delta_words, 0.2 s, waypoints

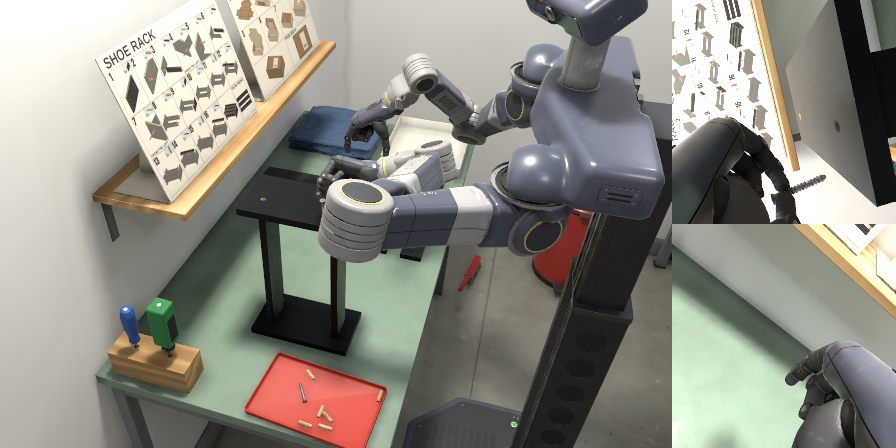R 79 751 1245, 1 100 -2, -95 1 30, 55, tips 15 -1 124, 15 94 125, 6 44 74, -10 41 66, -21 39 60. L -30 665 901, -76 50 -42, 52 7 -85, 0, tips 18 -37 106, 19 -53 108, 7 -45 62, -10 -44 56, -22 -41 51. Base. Camera 1093, 0 62 79, 100 0 0

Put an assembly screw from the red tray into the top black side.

R right 1 open 1t500500500i500500500m500500500r500500500l500500500 L right 17 down 4 away 30 tipnear 4 cw 3 tipleft 2 open 1t501493497i501507496m500500500r500500500l500500500 B500500500
